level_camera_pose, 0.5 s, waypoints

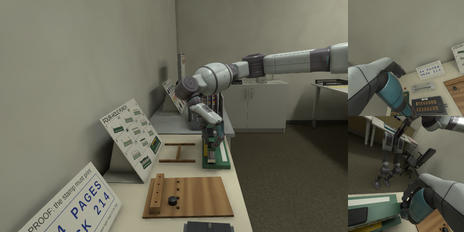R 142 359 874, -1 100 1, 72 1 -70, 21, tips 21 38 153, 33 80 154, 9 79 154. L 109 -109 402, 0 100 0, 98 0 20, 119, tips 22 14 152, 30 -130 154, 6 -130 154. Camera 479, -1 26 96, 100 4 0
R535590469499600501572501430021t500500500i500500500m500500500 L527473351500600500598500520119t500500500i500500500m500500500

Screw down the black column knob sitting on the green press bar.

R536589469499600500480500402006t501512497i499495499m500492498 L528473351500600500598500520119
